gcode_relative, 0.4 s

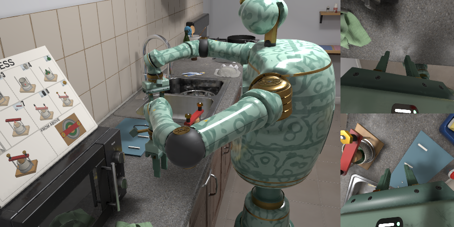R 485 -188 185, -1 0 -100, 78 63 0, 38. L 373 222 127, 1 0 -100, -23 -97 0, 41. Base. Camera 128 1126 726, 20 -90 -39, -98 -21 -4

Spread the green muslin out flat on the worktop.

T2 G91 G1 X-0.9 Y50.7 Z-11.7 A-0.3 B0.0 C14.0 S41.4
